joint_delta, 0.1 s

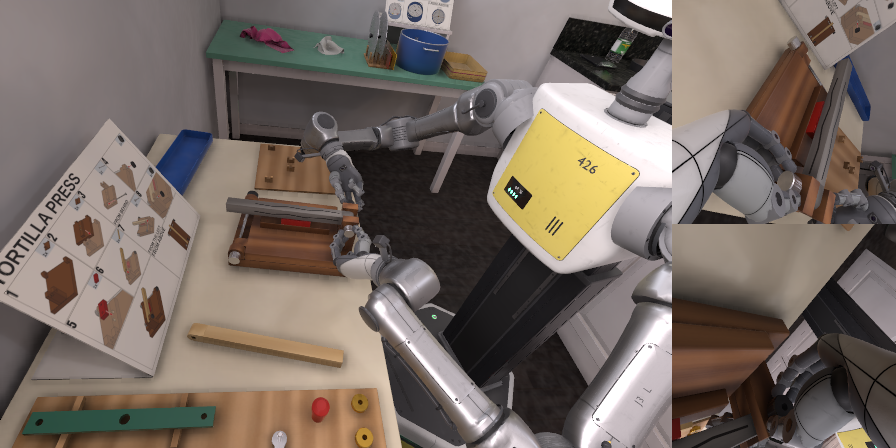R joints 1 50 -4 101 -65 95 -32, 416 -251 104, 26 97 -2, -72 18 -67, 21, tips 16 33 134, 26 68 135, 6 71 135, -11 44 63. L joints 41 32 -55 108 -114 40 -70, 450 -146 106, -32 -94 -9, -69 17 70, 17, tips 16 -34 134, 26 -68 135, 7 -68 135, -12 -47 60. Torso joints 685. Base. Camera 751 352 663, -34 -65 -68, -93 33 15

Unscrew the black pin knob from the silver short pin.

R442509571609363410365485t500515495i498493498m500490496r500500498 L562479494437650644597485t499479493i498508498m499510496r500500500 B500500500
